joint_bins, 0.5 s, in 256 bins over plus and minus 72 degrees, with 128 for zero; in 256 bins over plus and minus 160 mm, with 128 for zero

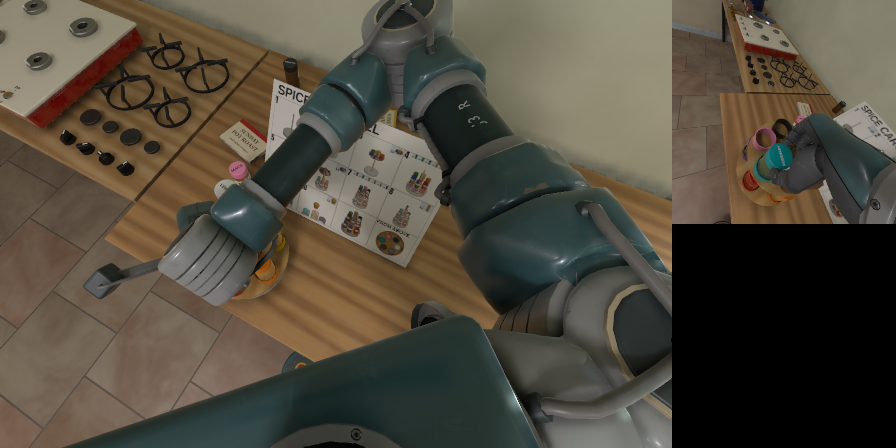R joints 83 9 -107 130 -145 91 -54, 339 139 246, -1 22 -98, 100 8 1, 22, tips 15 21 124, 14 72 125, 7 45 63, -10 43 56, -22 42 51. Torso joints 816. Base. Head -17 66. Camera 111 -19 734, 39 -12 -91, -30 -95 0

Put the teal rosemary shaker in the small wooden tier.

128 128 128 128 128 129 129 69 127 111 132 125 145 132 128 128 128 128 128 128 128 128 128 128 128 128 128 128 128
